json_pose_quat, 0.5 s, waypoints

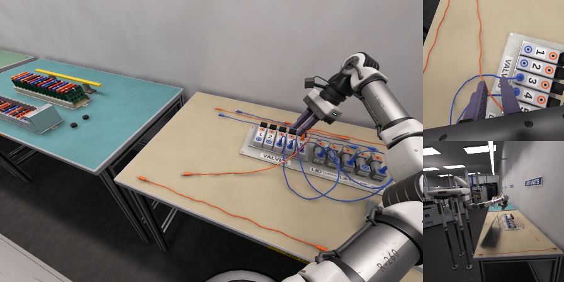R 811 -43 186, -22 40 -89, 87 49 0, 21. Base. Camera 246 32 591, 67 29 -69, 39 -92 0
{"arm": {"position": [0.811, -0.043, 0.186], "rotation": [0.205, -0.489, -0.839, -0.121], "gripper": 0.021}, "base": [0.000, 0.000, 0.000]}

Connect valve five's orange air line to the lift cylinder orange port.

{"arm": {"position": [0.706, 0.037, 0.220], "rotation": [0.487, -0.423, -0.706, -0.292]}}
